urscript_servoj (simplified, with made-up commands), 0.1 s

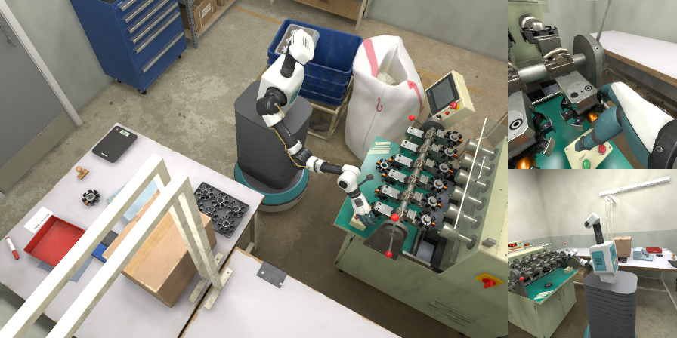R joints 51 7 77 -4 -67 58, 739 -301 873, 48 34 -81, 65 -76 7, 96, tips 15 -11 123, 21 105 124, 4 106 125, -13 106 122, -28 104 102. Torso joints 222. Base. Camera 678 -1235 2469, -30 44 -85, 83 56 0
servoj([0.8972, 0.1215, 1.3352, -0.0729, -1.1725, 1.0180])
rq_move(0)
set_thumb([0.015, -0.011, 0.123])
set_index([0.021, 0.105, 0.124])
set_middle([0.004, 0.106, 0.125])
set_ring([-0.013, 0.106, 0.122])
set_little([-0.028, 0.104, 0.102])
set_torso([0.222])
set_base([0.000, 0.000, 0.0000])

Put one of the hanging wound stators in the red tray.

servoj([0.9382, 0.1226, 1.3066, -0.0304, -1.1736, 0.9601])
set_middle([0.004, 0.105, 0.125])
set_little([-0.028, 0.103, 0.102])
set_base([0.000, 0.000, 0.0001])
